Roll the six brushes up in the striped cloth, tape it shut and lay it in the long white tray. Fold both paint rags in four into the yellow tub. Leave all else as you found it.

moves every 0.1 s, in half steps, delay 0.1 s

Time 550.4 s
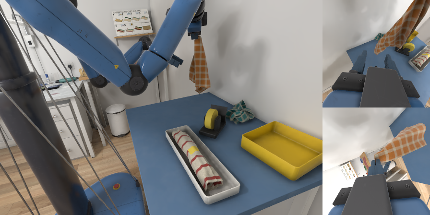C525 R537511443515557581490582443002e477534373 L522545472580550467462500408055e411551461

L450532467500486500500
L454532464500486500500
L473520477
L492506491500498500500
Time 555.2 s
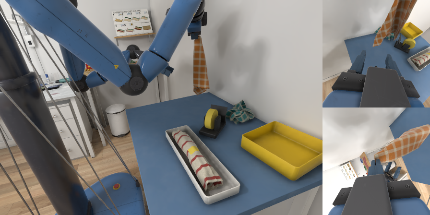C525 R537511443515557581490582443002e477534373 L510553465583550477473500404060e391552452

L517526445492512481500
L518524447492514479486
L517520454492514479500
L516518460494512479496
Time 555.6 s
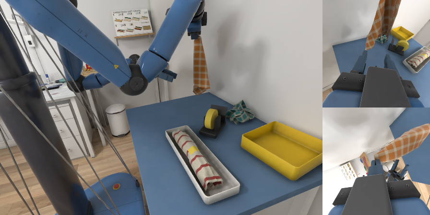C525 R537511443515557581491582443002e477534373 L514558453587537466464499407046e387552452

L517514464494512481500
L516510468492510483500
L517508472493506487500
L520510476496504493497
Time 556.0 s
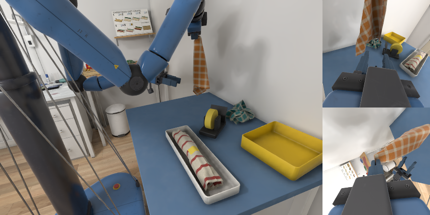C525 R537511443515557581491582443002e477534373 L518562445588522457456500410042e388552453

L522510479497504495500
L525508481496502493500
L527506484496502493500
L530504488497502495497
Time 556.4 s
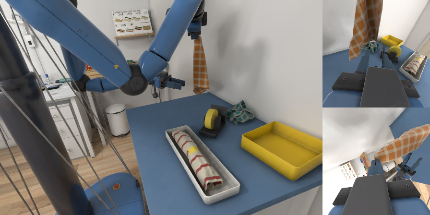C525 R537511443515557581490582443002e477534373 L523564440588515454454500411039e393552454

L531502492497502495500
L529500494497502495500
L518500496497502496500
hold
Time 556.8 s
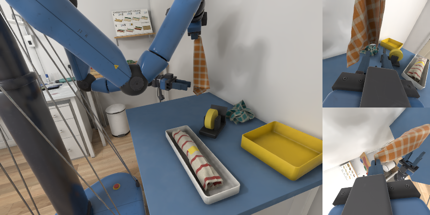C525 R537511443515557581490582443002e477534373 L530565438588510453452500412036e399552455

hold
hold
hold
L507500496500500500497
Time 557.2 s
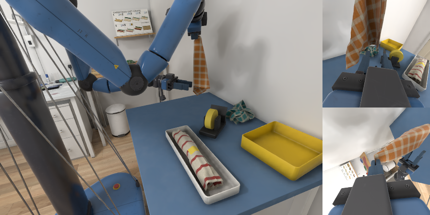C525 R537511443515557581491582443002e477534373 L530565438587509452452500412036e400552455

L517500492500500500495
L520500490
L518498490500500500496
L518500490
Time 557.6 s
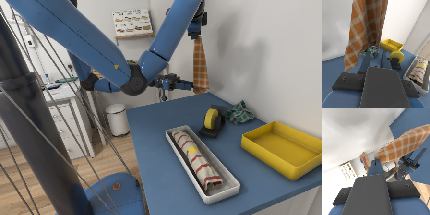C525 R537511443515557581490582443002e477534373 L533565437587509452452500412031e403552456

L518498490
L518498490
L517500492
L509500496
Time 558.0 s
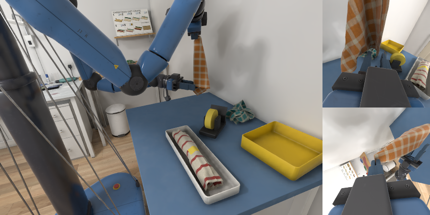C525 R537511443515557581491582443002e477534373 L537565434587509452452499412028e407552456

L502500498500500500497
L500500498500500500497
L498500500500500500497
hold
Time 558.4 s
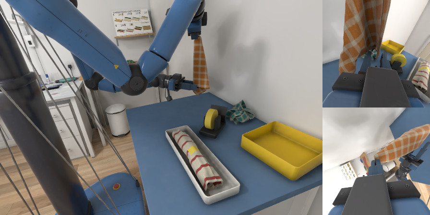C525 R537511443515557581491582443002e477534373 L539565434587509452452499412028e408552456

hold
hold
hold
L500498500500500500475
hold
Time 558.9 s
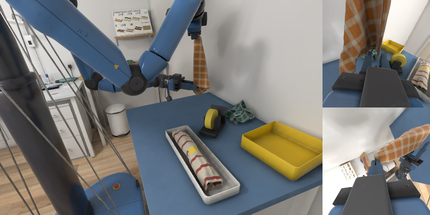C525 R537511443515557581490582443002e477534373 L539565434587509452452499412019e408552456

hold
hold
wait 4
R500496500 L500496500
R500484500e500484498 L500486500e500484500
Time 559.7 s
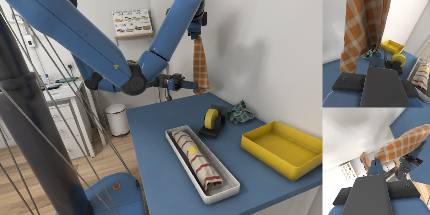C525 R537511443515557581490582443002e477534373 L539565434587509452452499412002e408552456

R500468500e498468498 L500470500e500466500
R500456500e500458500 L500456498e500458500
R498448498e504456501 L498446498e498460500
R498452498e502458502 L498452500e498460500
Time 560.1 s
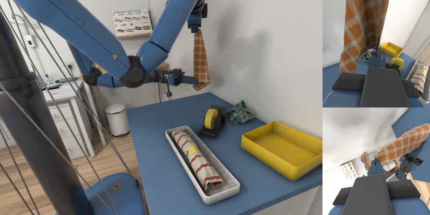C525 R537503443515557581491582443002e477528373 L539557434587509452452499412002e408546456

R500458500e500460500 L500458500e500460500
R500464500e498462498 L500462500e500460500
R500460500e500460500 L500460500e500460500
R500460500e500460500 L500460500e500460500
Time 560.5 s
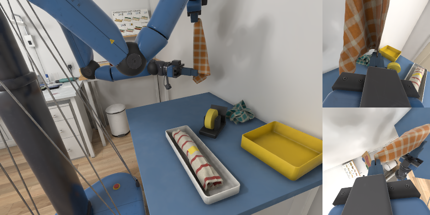C525 R537494443515557581490582443002e477518373 L539547434587509452452499412002e408537456

R500462500e498462498 L500460500e500460500
R498470500e493466497 L500470500e500460500
R498484500e493478497 L500484500e500472500
R500496500
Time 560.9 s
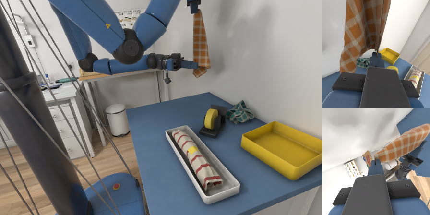C525 R537486443515557581490582443002e477510373 L539540434587509452452499412002e408528456

hold
hold
hold
hold
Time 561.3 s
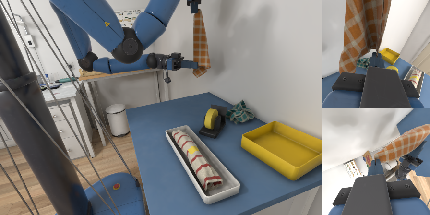C525 R537486443515557581490582443002e477509373 L539540434587509452452499412002e408527456

hold
hold
hold
hold
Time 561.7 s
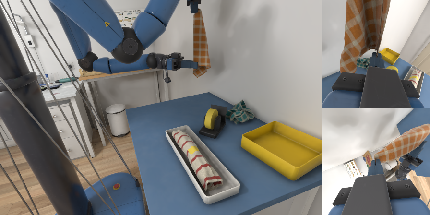C525 R537486443515557581491582443002e477509373 L539540434587509452452499412002e408527456

hold
hold
hold
hold
hold
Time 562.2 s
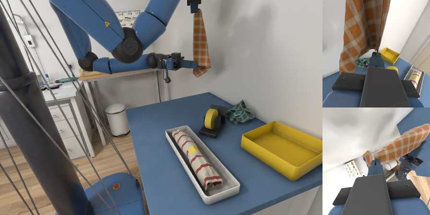C525 R537486443515557581491582443002e477509373 L539540434587509452452499412002e408527456

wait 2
R500500500504508511500 L486502509507496503500
R500504502508516521500 L473504520512492508500
R500506502511518522500 L468502521512492510500
R498506502509518523500 L468502521510492510500
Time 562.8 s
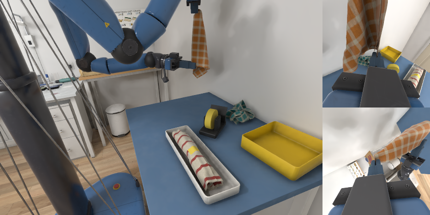C525 R538487443515556581481582447002e476509373 L536541436588514455455502411002e405527456

R500506502509518523500 L469502520510492510500
R503508504509518523500 L471502520512492510500
R502510502511518524500 L473504518512492510500
R502510502511518524500 L473504516512492508500
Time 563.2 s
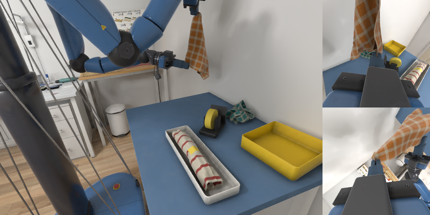C525 R538488444517553583459581457002e474511372 L529541441589525462460506409002e397527455

R502510502509518523500 L471504516512492508500
R500510502509516523500 L470502514512494510500
R502510502509518523500 L472502514512494510500
R504512499509518523500 L472502514512492510500
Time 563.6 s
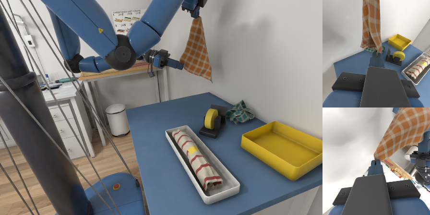C525 R538491444519550585440574469002e471513370 L523542444589534470464512408002e391527454

R502512502511516522500 L474502511514492509500
R502514502511516524500 L471502510518494509500
R502514500511516524500 L471500508520496508500
R504516499513516524500 L469500510520496508500
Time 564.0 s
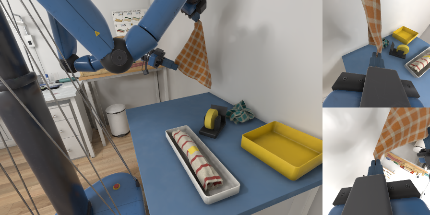C525 R539494445521547586424563484002e469515369 L516543447588543479468520408002e386526454

R504516499513516522500 L469500510522496508500
R504518499511516522500 L469498508522496508500
R504520499511516524500 L471496508520496508500
R504520501511516524500 L471494508520496508500
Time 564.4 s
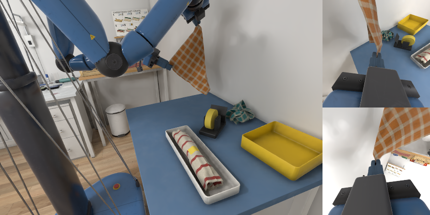C525 R540497444523543587413549499002e465517368 L509543449585551489469533411002e381525455

R504520499513516522500 L471494508522494508500
R504520499513516522500 L475494507522494508500
R504522499511516524500 L477494507520496508500
R504522499511516524500 L477492507520496508500
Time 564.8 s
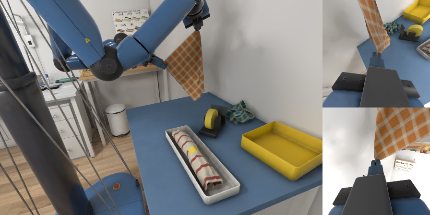C525 R541502444526540588406532514002e462519366 L503541451582558501470545416002e378525457

R506520499513514522500 L478492504522496508500
R504520499513514524500 L482492504522498510500
R504520499513514524500 L484492503521500512500
R504522499513514524500 L484490503519502512500
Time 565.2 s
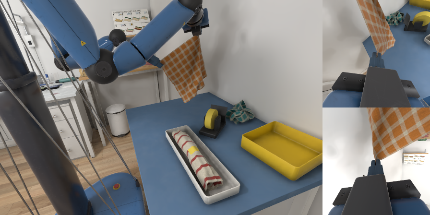C525 R542507444529537588404512527002e458520365 L498540452578562513468556424002e378525460

R504522499513514524500 L484490501519502514500
R504522499513514524500 L486488501519502514500
R504522499515512523500 L486484503521502514500
R504522499515512523500 L486484503522504516500
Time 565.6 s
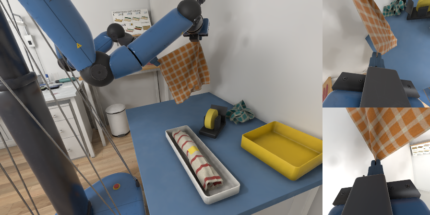C525 R543512444532534588407491537002e456522363 L495537452571567522461563433002e381525460

R505522497513514524500 L488484500519504514500
R505522497513514524500 L488482502519502514500
R504522499515514523500 L488480502521502514500
R504524499515514523500 L490480502521502514500
